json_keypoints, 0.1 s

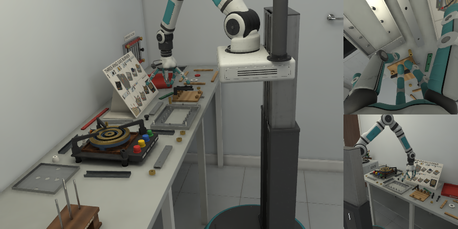R 422 -327 139, 0 0 -100, -7 -100 0, 19, tips 0 -17 147, 110 -36 132, 10 14 146, -10 14 147, -109 -36 132. Base. Camera 202 1596 735, 11 -92 -37, -99 -8 -8
{"arm": {"points": [422.5, -326.4, 259.2, 423.7, -307.7, 139.1, 420.9, -346.2, 139.2], "thumb": [0.0, -17.4, 146.7], "index": [109.8, -35.5, 131.8], "middle": [9.6, 13.8, 146.4], "ring": [-10.3, 14.4, 146.7], "little": [-109.3, -35.9, 131.9]}, "base": [0.0, 0.0, 0.000]}

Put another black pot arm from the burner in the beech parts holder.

{"arm": {"points": [453.0, -273.0, 261.2, 453.4, -253.1, 141.2, 452.9, -292.0, 141.1], "thumb": [0.0, -17.8, 146.8], "index": [111.3, -36.0, 130.3], "middle": [10.5, 13.7, 146.3], "ring": [-10.1, 14.3, 146.7], "little": [-112.3, -36.9, 128.9]}, "base": [-0.1, 0.0, 0.000]}
